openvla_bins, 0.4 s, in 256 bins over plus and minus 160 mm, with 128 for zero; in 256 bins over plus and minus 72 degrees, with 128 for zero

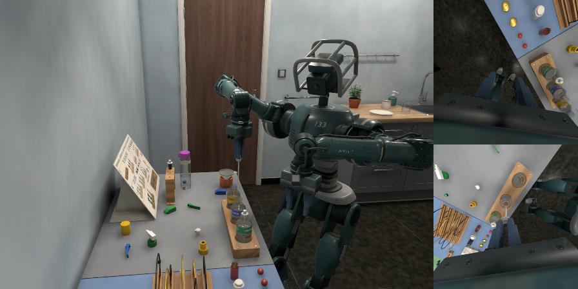R 84 38 1186, 0 95 32, 62 -25 74, 11. L 251 198 970, -1 94 33, -78 -21 58, 44. Base. Camera 753, 1 -94 -33

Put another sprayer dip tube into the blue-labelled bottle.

132 144 129 128 128 128 16 128 128 128 128 128 128 103 128 128 128
